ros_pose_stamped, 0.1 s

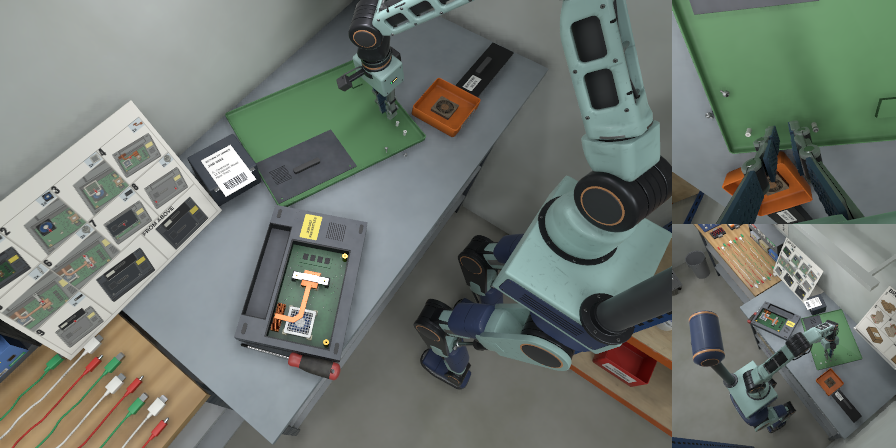R 522 -83 57, -11 -25 -96, 97 -23 -5, 17. Base. Camera 177 574 884, 27 -36 -89, -79 -61 0
pose: {position: {x: 0.5220, y: -0.0830, z: 0.0574}, orientation: {x: 0.774, y: 0.618, z: -0.119, w: 0.064}}
gripper: {position: 0.0166}
base: {forward: 0.0000, left: 0.0000, turn_left: 0.000}

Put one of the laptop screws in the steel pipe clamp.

pose: {position: {x: 0.5103, y: -0.0684, z: 0.0568}, orientation: {x: 0.695, y: 0.715, z: -0.072, w: 0.009}}
base: {forward: 0.0001, left: 0.0001, turn_left: 0.000}
